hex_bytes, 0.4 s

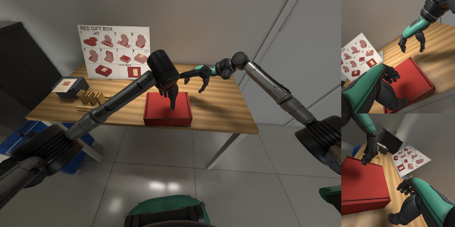R 123 374 486, -27 96 6, -82 -26 52, 68, tips 15 5 124, 21 88 125, 4 88 125, -12 89 122, -28 91 109. L 14 339 345, 8 100 -2, 3 -2 -100, 54, tips 15 -11 125, 21 -81 126, 4 -79 125, -13 -80 121, -28 -79 109. Base. Camera 1245, 2 77 63, 100 -2 0

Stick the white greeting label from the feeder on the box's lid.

8027FA7F98008008004C48008008008008008008008008008008008008008008007F97FC7FC800800800A4380676A7E77FF86F7EE8008387FB80082180180482F802800800800
